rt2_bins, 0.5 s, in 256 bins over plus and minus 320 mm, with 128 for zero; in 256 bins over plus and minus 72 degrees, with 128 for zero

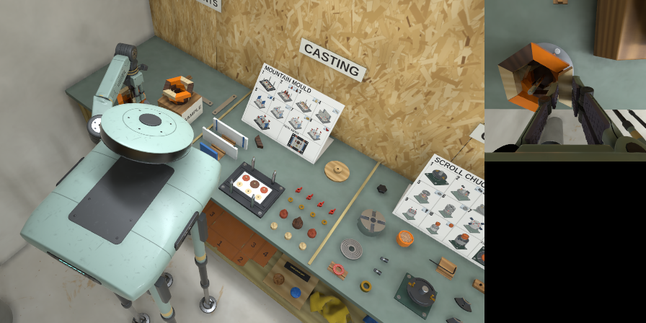R 567 457 122, 0 0 -100, -20 -98 0, 22. Base. Camera -350 -478 1318, 55 23 -81, 44 -90 5

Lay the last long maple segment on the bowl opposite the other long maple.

0 128 129 121 128 128 128 228 128 128 128
